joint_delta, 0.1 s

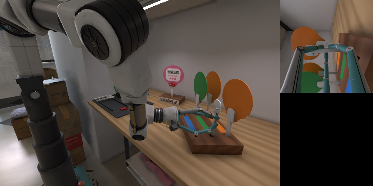R joints 58 72 -123 97 -27 -88 -1, 512 -631 940, 69 -72 -8, 31 39 -87, 20, tips 0 -16 199, 13 7 199, -17 9 200. Torso joints 453. Base. Camera 5 -786 1209, 61 73 -31, 76 -65 -4

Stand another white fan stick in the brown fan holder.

R499506501510497495497498t500500500i499500500m503499499
